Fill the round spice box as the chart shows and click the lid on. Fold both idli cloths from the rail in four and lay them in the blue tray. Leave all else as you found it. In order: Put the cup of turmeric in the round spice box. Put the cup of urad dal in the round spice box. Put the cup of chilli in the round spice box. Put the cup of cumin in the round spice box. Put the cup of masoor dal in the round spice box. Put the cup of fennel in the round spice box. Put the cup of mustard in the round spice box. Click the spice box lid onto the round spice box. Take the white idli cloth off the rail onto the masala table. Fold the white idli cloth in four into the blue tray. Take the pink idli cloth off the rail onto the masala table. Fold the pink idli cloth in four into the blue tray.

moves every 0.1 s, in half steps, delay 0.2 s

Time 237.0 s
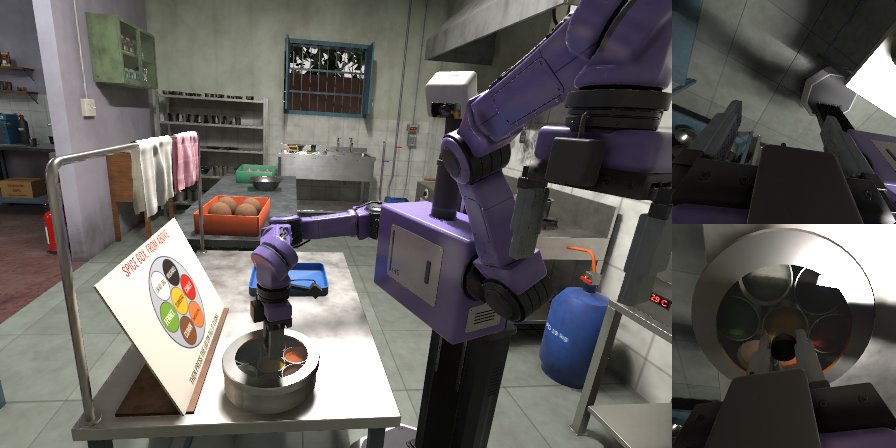C516 R478623423500600500456500590027e473580506 L562531331500600500456500590094e564509408

R500514502
R500514500
R500514500e502516500
R498514500
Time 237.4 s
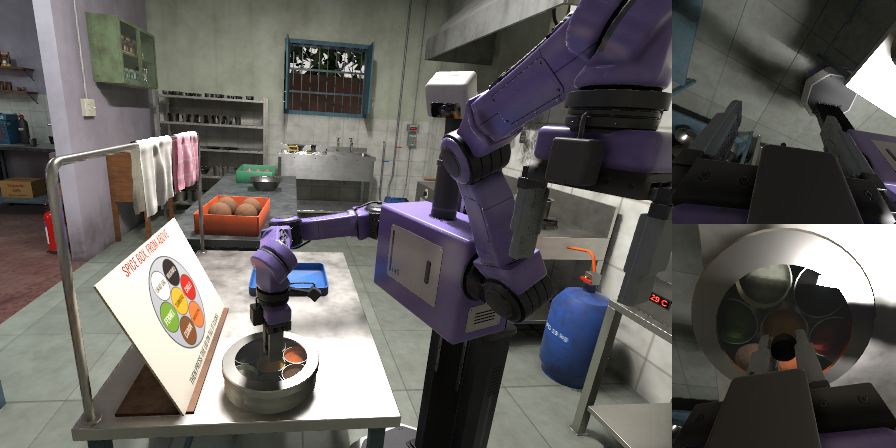C516 R478625423500600500456500590027e473581506 L562531331500600500456500590094e564509408

R498514502
R498512502
R500498500
hold
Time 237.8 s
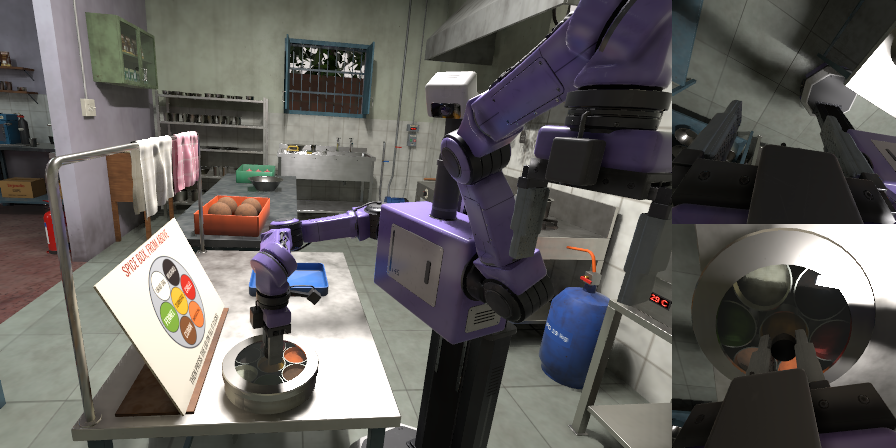C516 R478627423500600500456500590027e474583506 L562531331500600500456500590094e564509408

hold
hold
hold
hold
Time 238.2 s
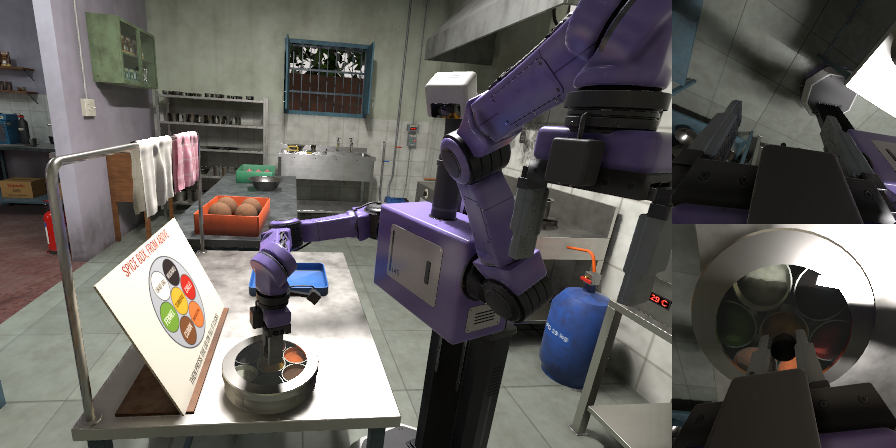C516 R478627423500600500456500590027e474583506 L562531331500600500456500590094e564509408

R500500500
R500504500
R500510500
R500516500
R500520500
R500522500
hold
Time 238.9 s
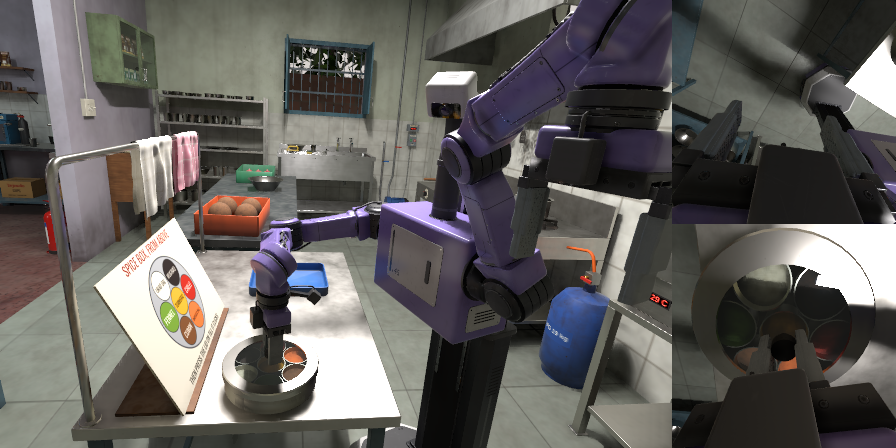C516 R478627423500600500456500590027e474583506 L562531331500600500456500590094e564509408

R500522500
hold
R500524500
hold
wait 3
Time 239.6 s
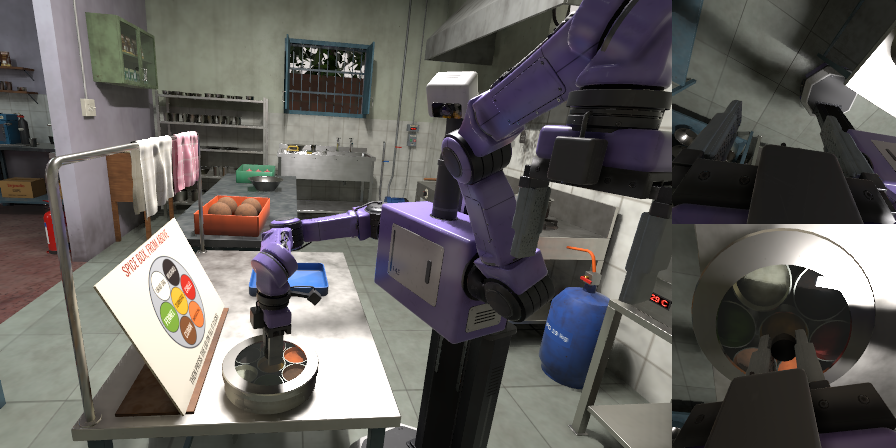C516 R478627423499600499456500590027e474583506 L563531332500600500456500590094e564509408

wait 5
R498510498
R500516500
R500514500
R500512500
R500508500
R500506500
R500504500
hold
hold
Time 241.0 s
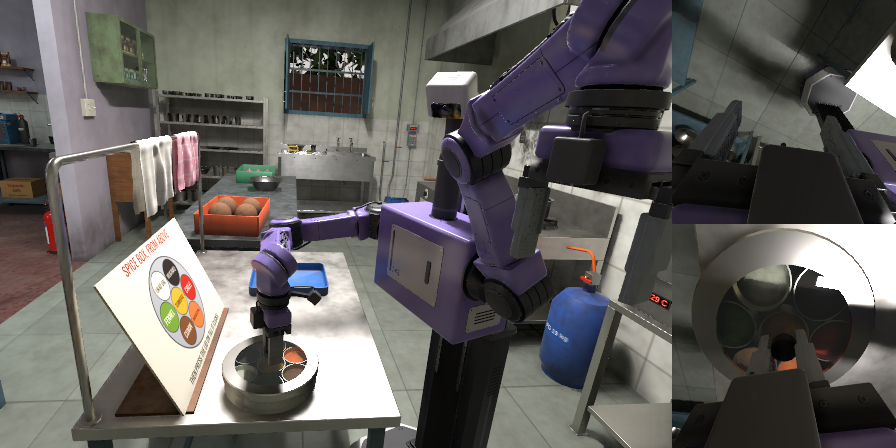C516 R478627423499600499456500590027e473582506 L562531331500600500456500590094e564509408

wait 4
R500502500
R500500500
R500496500
hold
R500494500
hold
hold
hold
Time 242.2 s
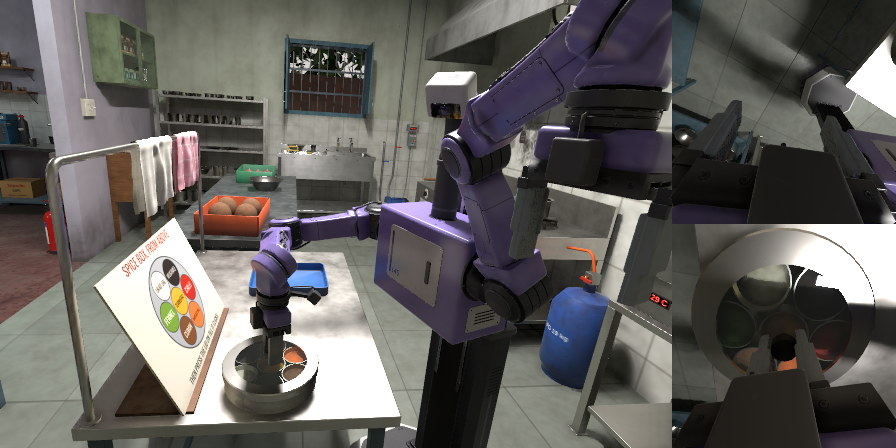C516 R478627423500600500456500590027e473582506 L562531331500600500456500590094e564509408

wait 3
R502498500
R502500500500500502523
hold
R500504502
hold
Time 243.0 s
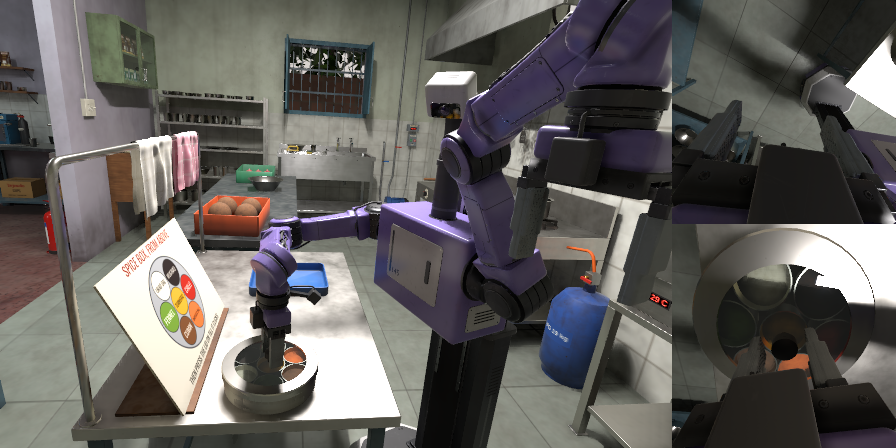C516 R478627423500600500456500590050e473581506 L562531331500600500456500590094e564509408

R498500502
R500486502e500500500
R500468500
R502444500
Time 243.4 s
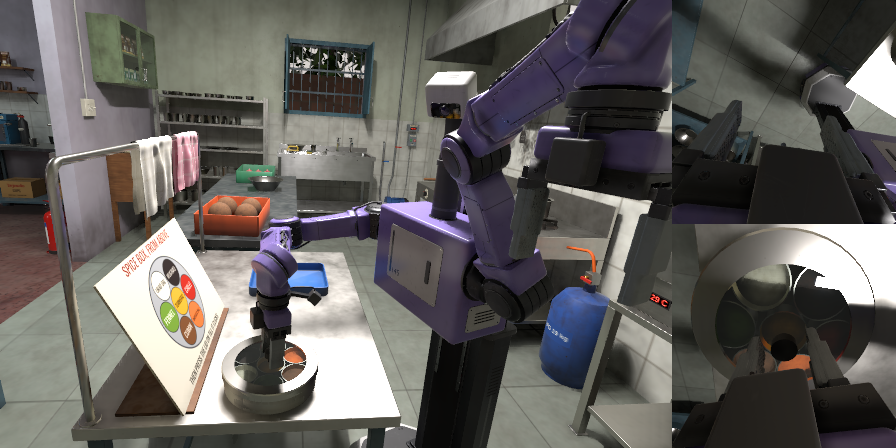C516 R478627423499600500456500590050e473581506 L562531331500600500456500590094e564509408

R502428502500498500500
R507422515500492500500e496452509
R512424532502486500500e495458525
R521432555502482500500e492462542
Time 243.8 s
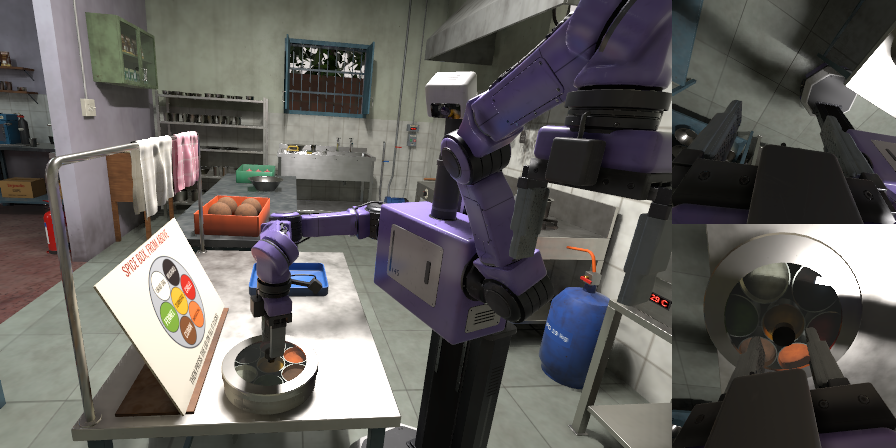C516 R478619423499600500456500590050e473578506 L562531331500600500456500590094e564509408

R528440574502482500500e491462559
R529452576500484500500e492470565
R527466568502486498500e494480562
R519482545
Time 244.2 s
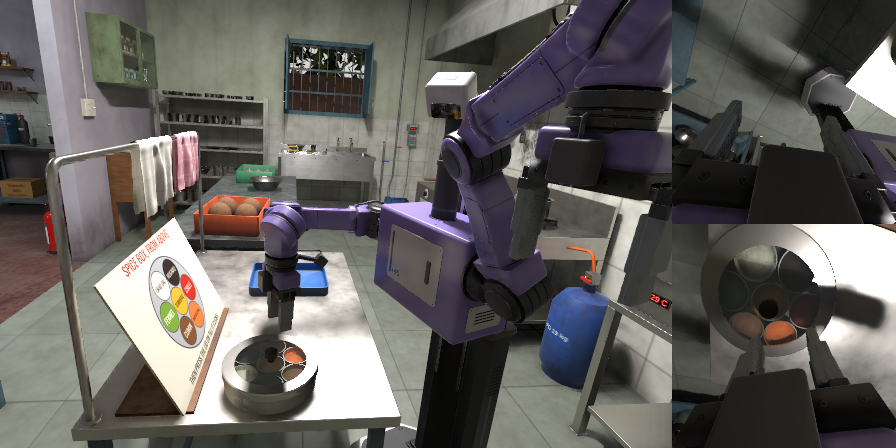C516 R481608431499600500448499585050e472571511 L562531331500600500456500590094e564509408

R511492524
hold
R501500504
R500500502500500500500
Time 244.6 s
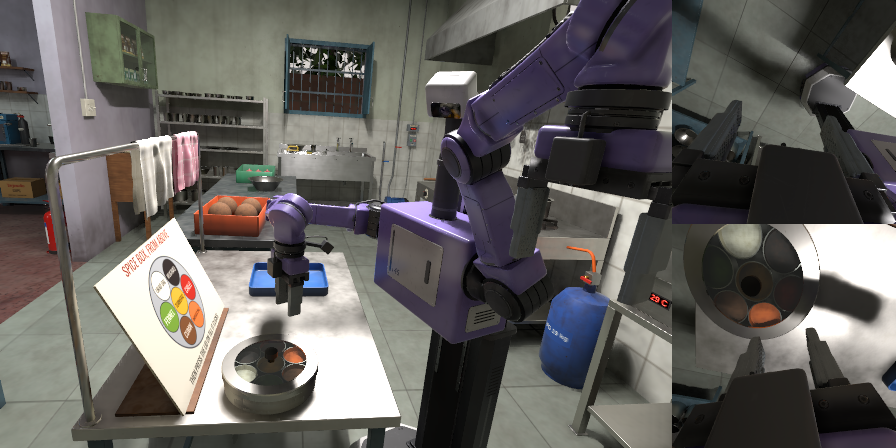C516 R484605438500600500444500583050e471569519 L562531331500600500456500590094e564509408

hold
hold
R500498500 L500498500
R500490500e500492500 L500490500e500490500
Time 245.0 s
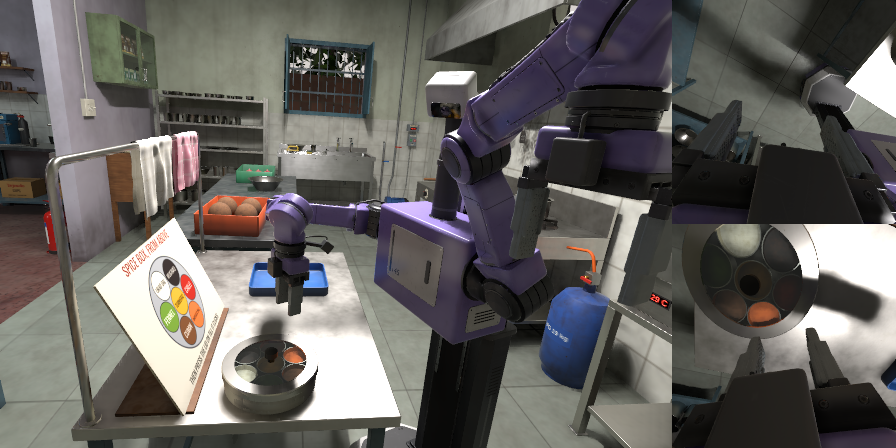C516 R484605439500600500444500583050e471568519 L562531331500600500456500590094e564509408

R500478500e500478500 L500478500e500478500
R500464500e500464500 L500464500e500464500
R500452500e500450500 L500450500e502452500
R500438500e500440500 L500438500e506444497
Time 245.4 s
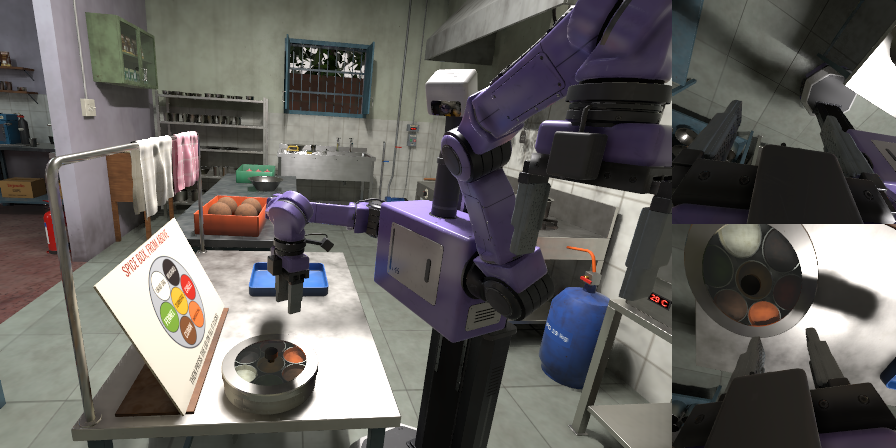C516 R484603439500600500444500583050e471567519 L562530331500600500456500590094e564508408

R500432500e500434500 L500432500e507440497
R500434500e500436500 L500434500e506440497
R500440500e500440500 L502438500e502442500
R500442500e500442500 L502442502e500442500
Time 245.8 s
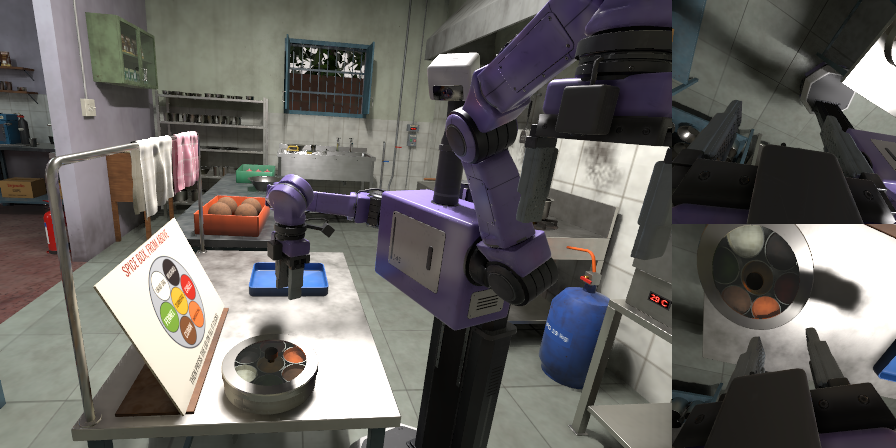C516 R484595439500600500444500583050e471559519 L562521331500600500456500590094e565500408

R500442500e500442500 L500442500e500442500
R500440500e500442500 L500440500e502442500
R500442502e500444500 L500442500e500442500
R500442500e500442500 L500442500e500442500
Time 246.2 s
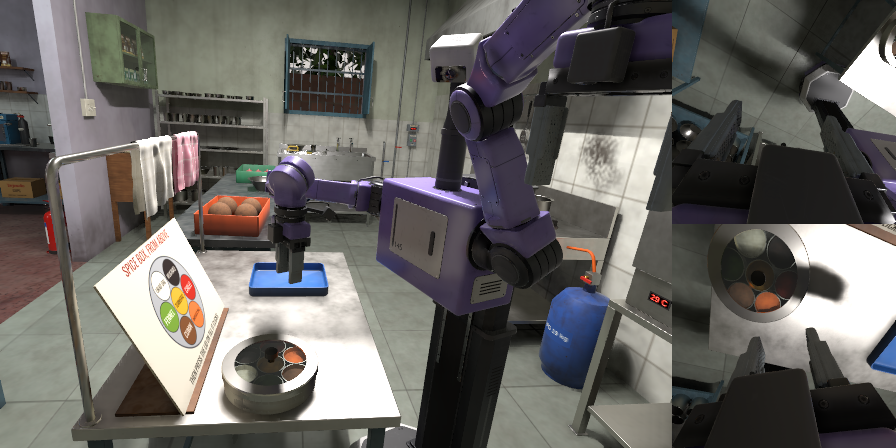C516 R484584439500600500444500583050e471549519 L562510331500600500456500590094e565491408

R500442500e500442500 L500442502e500442500
R500444500e500444500 L500444502e500444500
R500448500e500446500 L500446500e498446502
R500444502e500444500 L500444500e500444500
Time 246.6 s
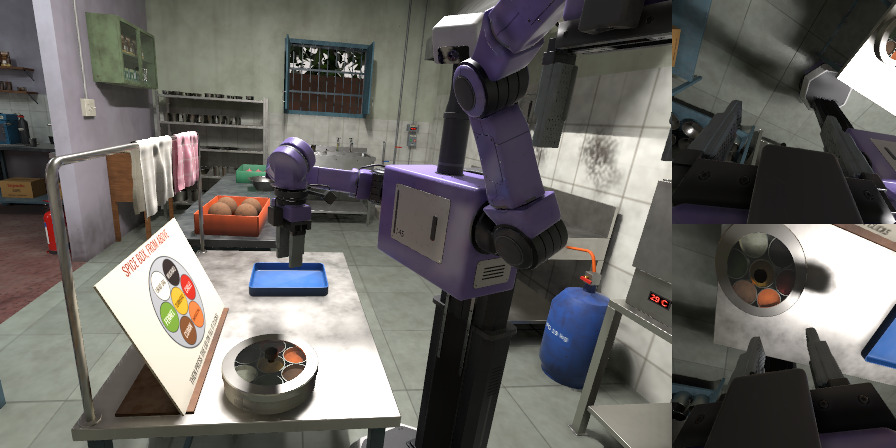C516 R484575439500600500444500583050e471540519 L562501331500600500456500590094e565481408

R500444500e500444500 L500444500e500444500
R500442500e500444500 L500442500e500444500
R500444500e500444500 L500444500e500444500
R500446500e500444500 L500446500e498444500
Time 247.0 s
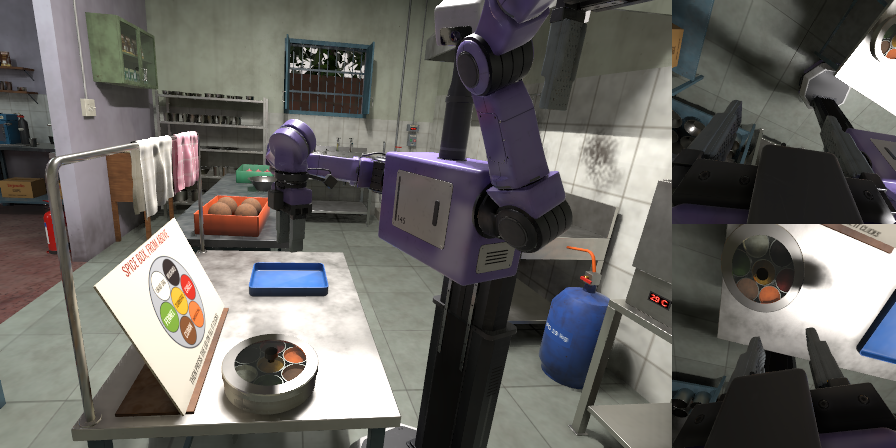C516 R484566439500600500444500583050e471531519 L562492331500600500456500590094e565473408

R500446500e500444500 L500446500e498444500
R500450500e500448500 L500450500e496444503
R500458500e500456500 L500458500e491448504
R500470502 L500470500e493462503
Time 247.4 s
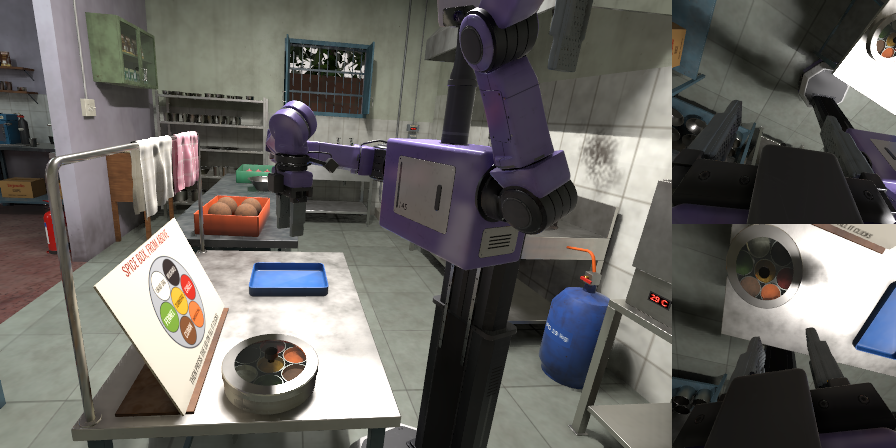C516 R484558439500600500444500583050e471523519 L562484331500600500456500590094e565464408

hold
R500494500
hold
hold
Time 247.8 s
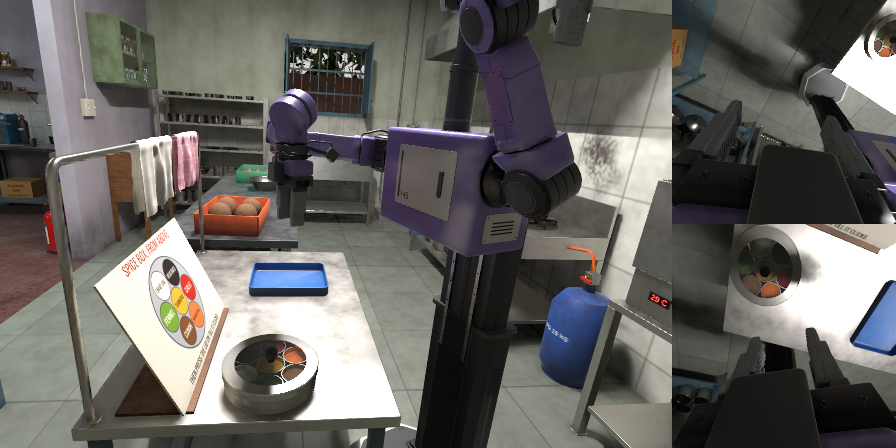C516 R484553439500600500444500583050e471517519 L562479331500600500456500590094e564457408

R500498500
R498492502500496502500
R491482508499486506500e502480508
R484468511498474513500e503464516
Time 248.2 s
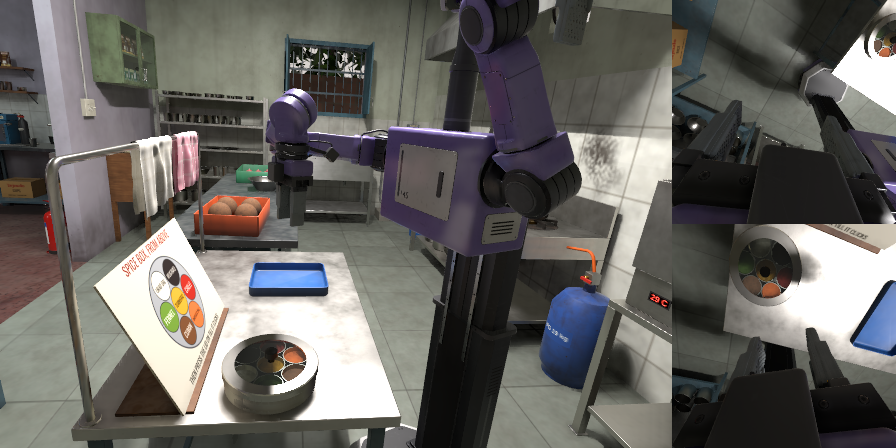C516 R484553439500600500444500583050e471517519 L562479331500600500456500590094e564457408

R475452517499460518500e507442525
R468436524499448525500e511426539
R463422531501436528500e519412547 L502500502
R460408538504428532500e527404556
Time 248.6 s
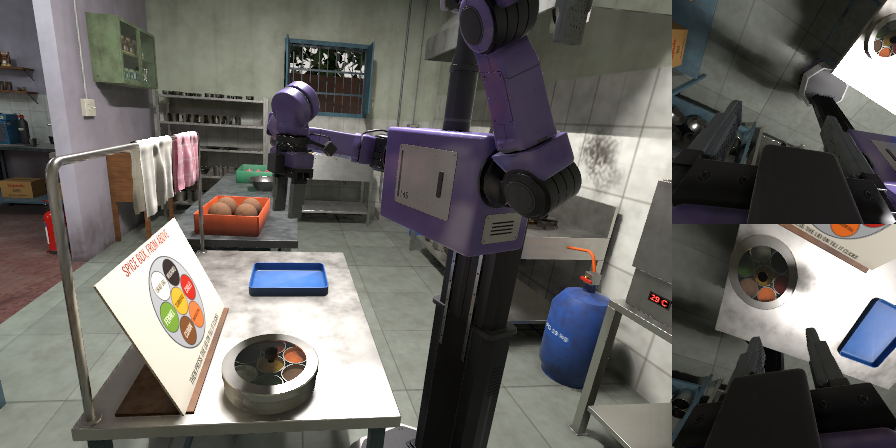C516 R482549440494600499435497576050e471512521 L562479331500600500456500590094e564457408

R461400542507422535500e536400562
R464394546511420539500e546400569
R469392549513418538500e553406573
R475392552516420540500e559416574
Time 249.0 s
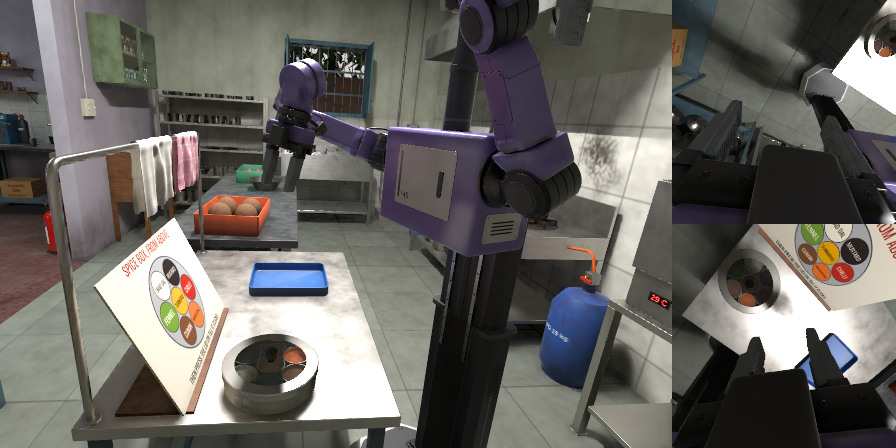C516 R475534446477597494412481543050e475498529 L562479331500600500456500590094e564457409

R481398550517426537500e561428574
R487408547517434535500e559442566
R492420542518444531500e554454559
R496436533515454526500e546466548
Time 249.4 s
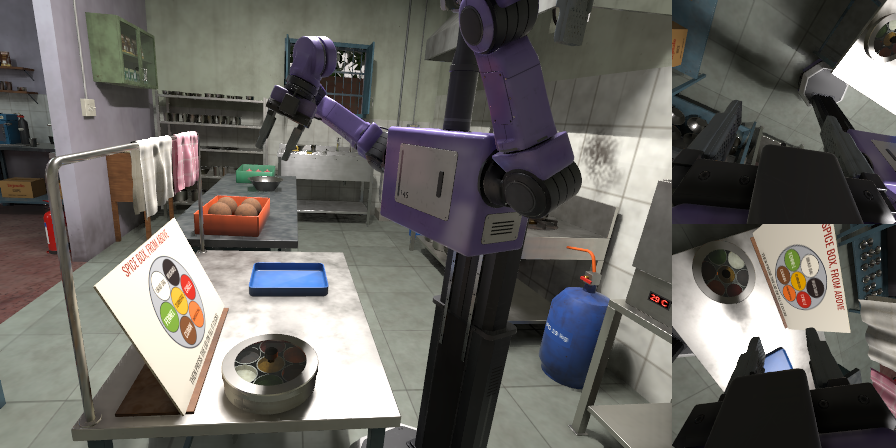C516 R471518454460591488408460501050e483485541 L562479331500600500456500590094e564457409

R499452525512464518500e535478536
R499470516509478513500e523486524
R500484508
hold
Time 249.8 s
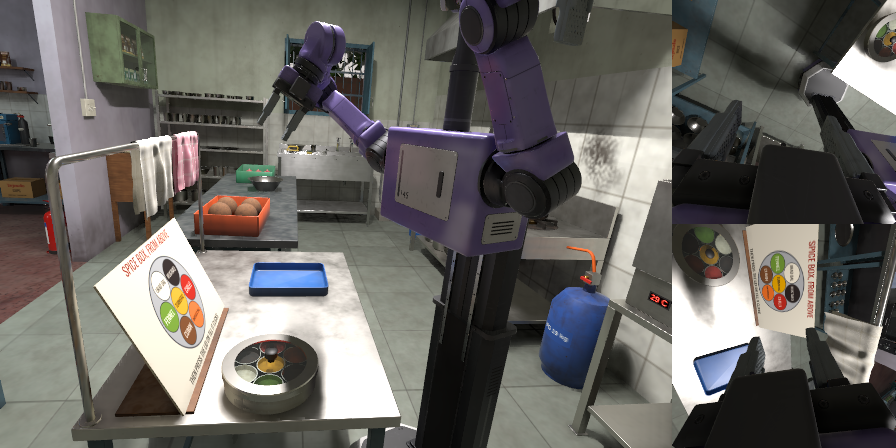C516 R470508459452586483418449476050e491479549 L562479331500600500456500590094e564457409

R500498500500498500500
hold
hold
R500500502500500500500
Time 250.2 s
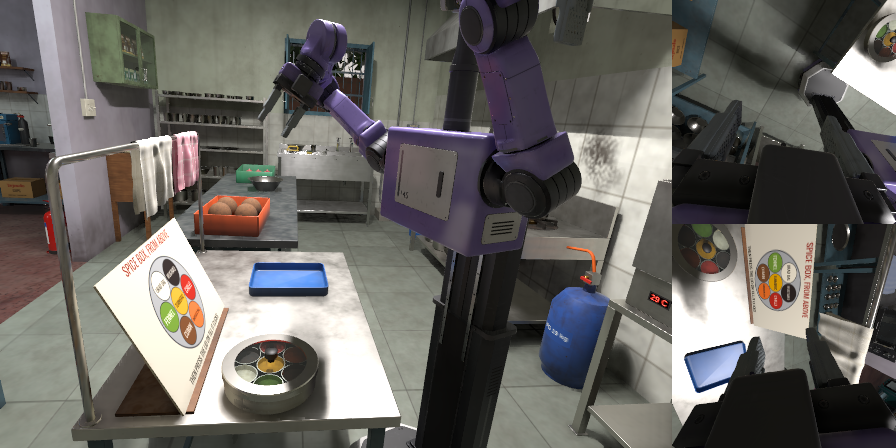C516 R470507460451585483419448472050e492478551 L562479331500600500456500590094e564457409

hold
L500504500502500498500
L502512500504500497500
L502522498507502493500e503498495
L504532497508504490500e507498495
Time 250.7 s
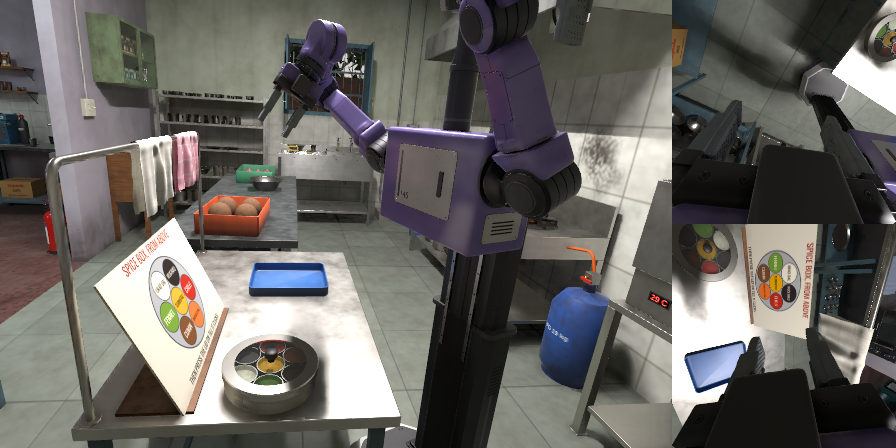C516 R470507460451585483419448472050e492478551 L562480331500600500456500590094e564457409

L504540497510506486500e511496494
L506550499513506483500e511496492
L506558499514508479500e510496490
L506566501516512475500e512496488
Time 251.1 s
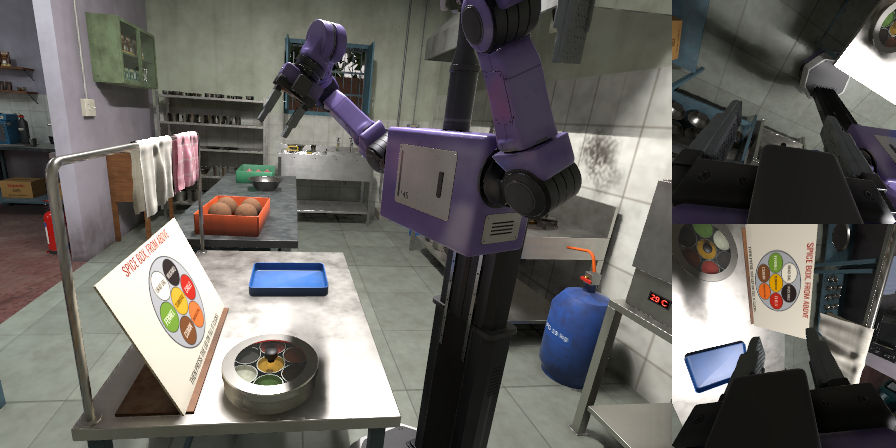C516 R470507460451585483419448472050e492478551 L563485331506600505458498591094e565457408

L504572501515518471500e512496488
L505576503514524467500e514494487
L501576504513530463500e516494487
L499576504511536461500e518492486
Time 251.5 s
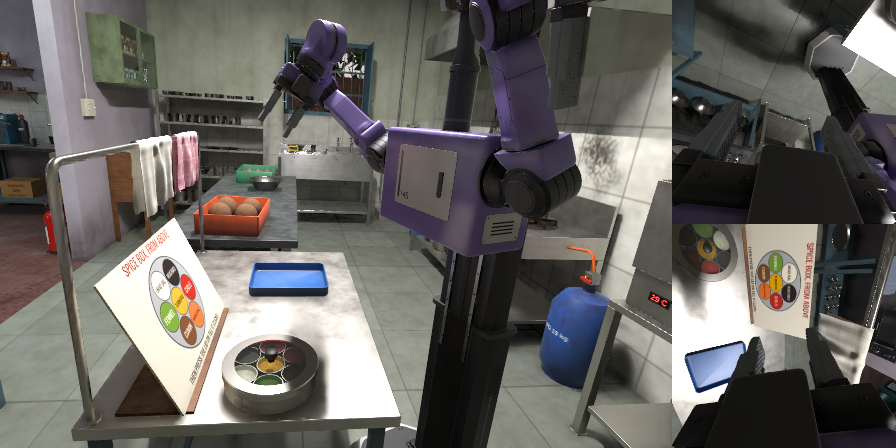C516 R470507460451585483419448472050e492478551 L564495331520597512464496593094e567456406

R500500500 L494574503511546459500e519494484
L493570503512560455500e521494482
L493558503520580445500e521496474
L496540501536600432500e521500459
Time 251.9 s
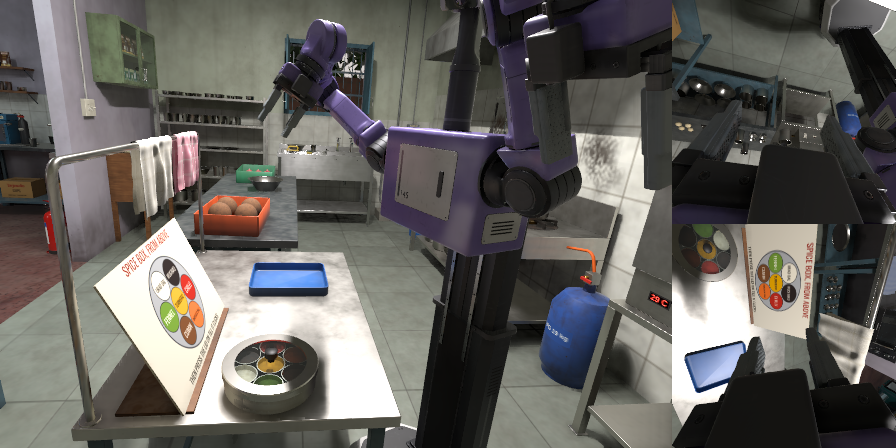C516 R470507460451585483419448472050e492478551 L564507332543590512482495598094e569455404

L495514493554618418500e518504446
L482488479564628406500e518510433
L452470464559628403500e516516426
L419468459540622411500e517522419
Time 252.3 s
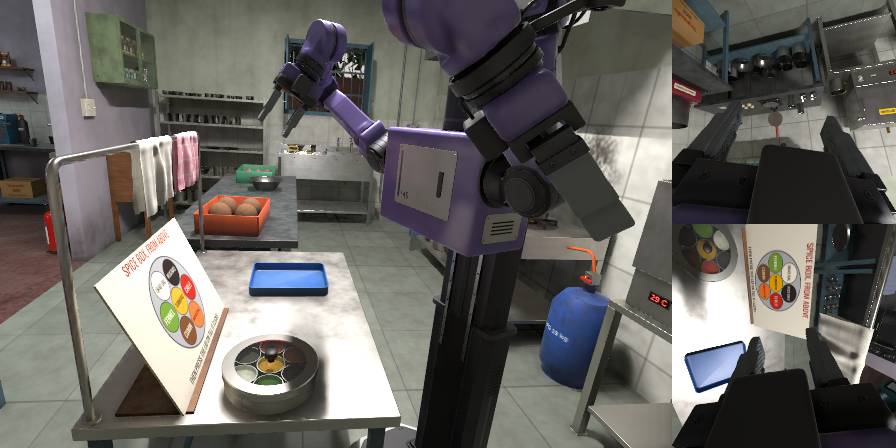C516 R470507460451585483419448472050e492478551 L563513332575567496529472591094e572455398

L385480465515612432500e518528415
L362490480492602461500e520532413
L347488497478596490500e524538412
L340476514470590516500e528542413
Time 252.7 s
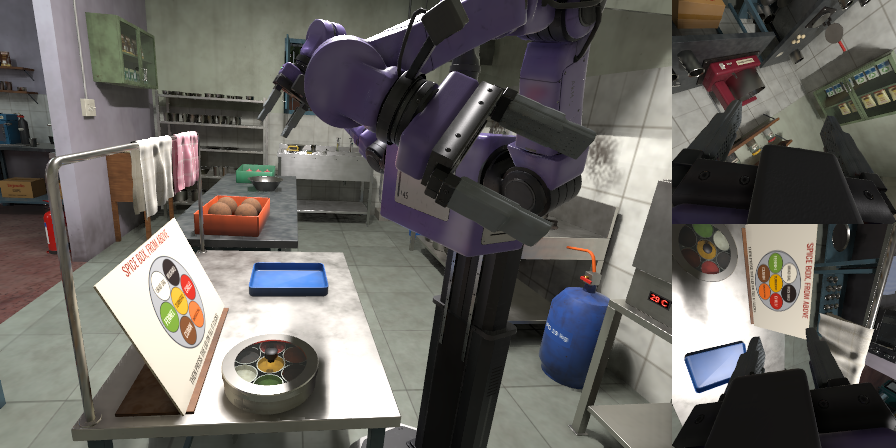C516 R470507460451585483419448472050e492478551 L551509326582533454556434551094e575458386

L338476539474580548500e526542424
L344500569494564574500e518532444
L356532589521546588500e505520471
L363556604542534584500e496508491
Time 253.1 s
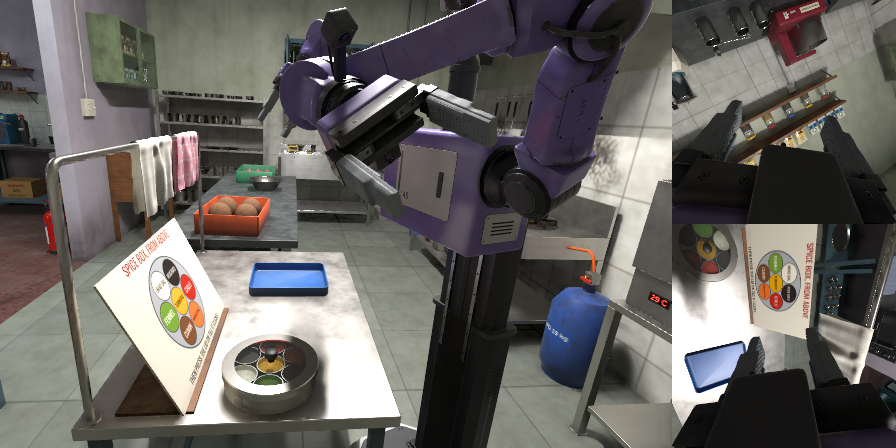C516 R470507460451585483419448472050e492478551 L529507327553528420576442530094e579464373

L365564613553532575500e488502502
L362556620558534568500e487498509
L360542629557536564500e488496510
L361526637558538560500e488496510
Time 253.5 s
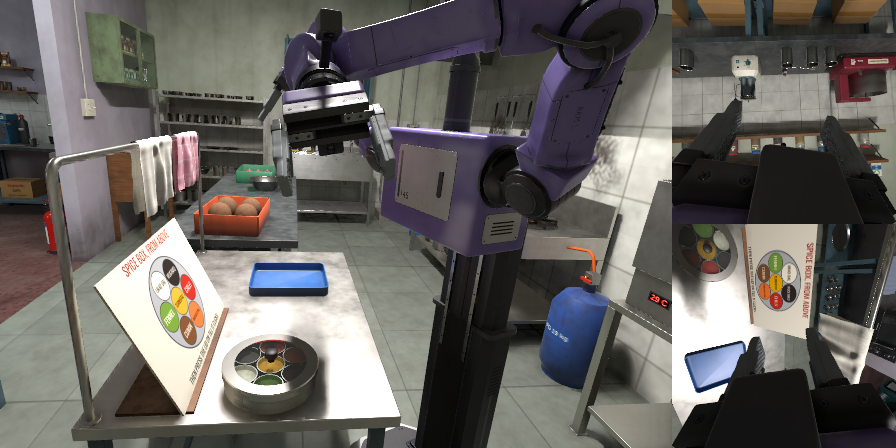C516 R470507460451585483419448472050e492478551 L504514344511559420599484502094e578466370

L365510654558540560500e489500504
L386496672567534561500e497512486
L434486667570518556500e509528460
L490480638569498544500e521544439
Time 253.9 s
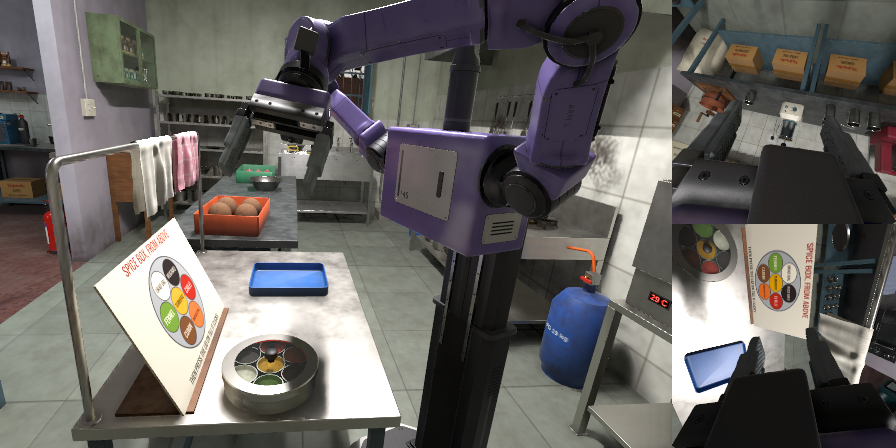C516 R470507460451585483419448472050e492478551 L482518365474577442597519482094e576465372

L536476595563482529500e529554427
L560474556554474518500e533558428
L567472532545472514500e535556436
L564474516537472511500e534552445
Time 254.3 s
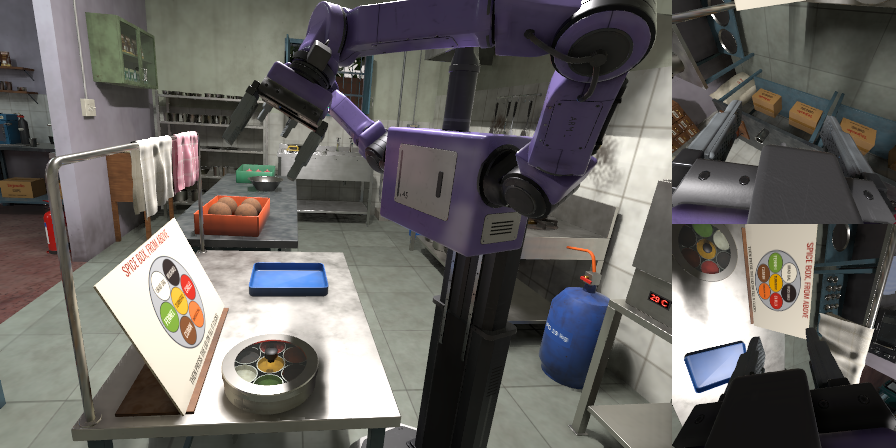C516 R470507460451585483419448472050e492478551 L479514387454584470589546493094e578470365

L556474508530474508500e530546456
L549476501526476507500e528540464
L542480496522478506500e523532473
L534486496515482505500e519524480
